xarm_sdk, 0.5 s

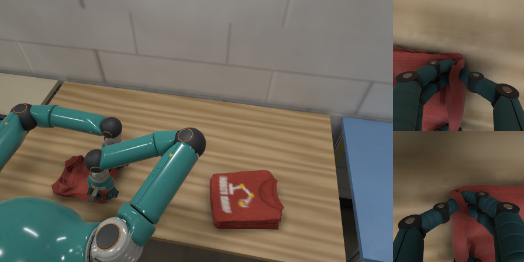R 314 -30 22, -1 13 -99, -11 99 13, 3, tips 0 -8 142, 12 10 144, -12 14 145. L 451 -16 22, -1 13 -99, 11 -99 -13, 4, tips 0 8 142, 12 -13 145, -12 -14 145. Base. Camera -154 -503 1049, 63 17 -76, 25 -97 -1
right.set_servo_cartesian([314.5, -30.2, 22.1, 172.6, 0.3, -173.4])
right.set_gripper_position(21)
right.move_thumb(0.0, -7.8, 141.9)
right.move_index(11.5, 10.5, 144.2)
right.move_middle(-11.5, 14.2, 145.1)
left.set_servo_cartesian([451.0, -16.1, 21.9, -172.5, -0.2, 6.4])
left.set_gripper_position(28)
left.move_thumb(0.0, 7.8, 141.7)
left.move_index(11.5, -12.9, 144.8)
left.move_middle(-11.5, -13.8, 144.9)
base.move(0.0, 0.0, 0.0)

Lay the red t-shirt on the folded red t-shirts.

right.set_servo_cartesian([314.7, -29.2, 58.0, 175.9, 0.0, -173.6])
right.set_gripper_position(0)
right.move_thumb(0.0, 12.6, 130.5)
right.move_index(11.5, -5.1, 137.1)
right.move_middle(-11.5, -6.8, 136.1)
left.set_servo_cartesian([451.8, -14.5, 57.6, -175.9, -0.4, 6.4])
left.set_gripper_position(0)
left.move_thumb(0.0, -12.1, 130.7)
left.move_index(11.5, 5.8, 136.8)
left.move_middle(-11.5, 4.9, 136.6)
